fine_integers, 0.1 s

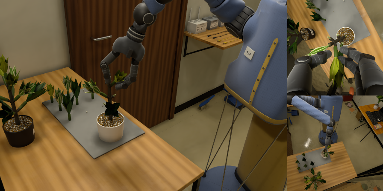R 785 -21 285, 38 -9 -92, -87 29 -39, 19, tips 0 -22 176, 15 22 178, -15 18 177. Base. Camera 1019 827 772, -33 -78 -53, -93 36 4
78514,-2057,28458,-16718,23003,-4360,1932,0,-2153,17595,1517,2209,17780,-1517,1849,17711,0,0,0

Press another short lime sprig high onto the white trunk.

77134,-2622,29708,-16296,23141,-4303,2732,0,-2753,17695,1517,2609,17780,-1517,2549,17811,-1,-4,1
